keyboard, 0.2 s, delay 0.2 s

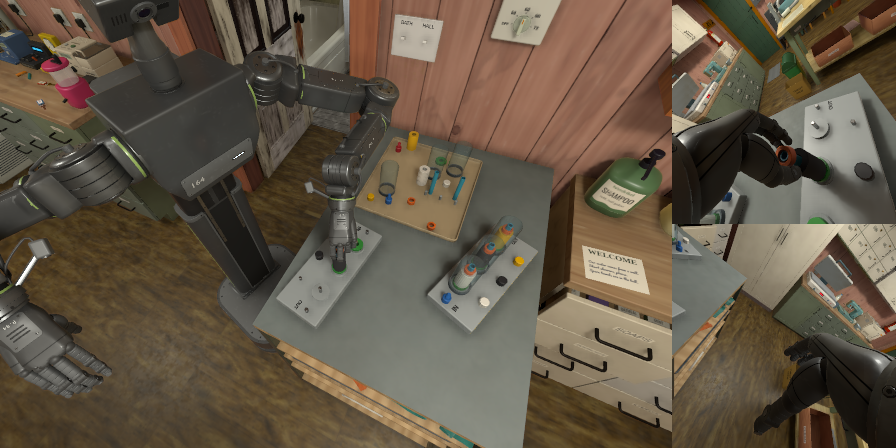R -402 477 110, 0 100 0, 75 0 -67, 81, tips 13 -10 103, 18 89 104, 3 90 105, -11 90 102, -24 88 86. L -22 650 386, 0 100 0, 3 0 100, 29, tips 12 -19 105, 20 -60 106, 5 -60 105, -8 -34 55, -18 -33 49. Base. Camera 1651, -3 81 58, 100 4 0

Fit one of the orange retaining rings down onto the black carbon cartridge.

L> r9 w1
